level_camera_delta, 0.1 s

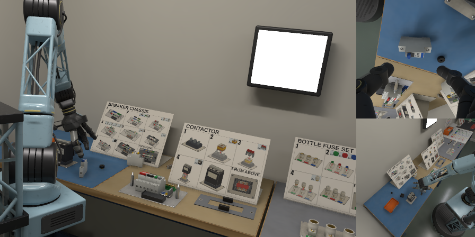R -382 555 1534, 38 93 1, -1 0 100, 83, tips 0 -54 175, 30 124 157, 0 52 178, -30 125 157. Base. Camera 680, 2 23 97, 99 -11 0

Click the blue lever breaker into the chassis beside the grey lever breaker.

R501506500500500500499t500500500i500500501m500500500r500499501 B500500500
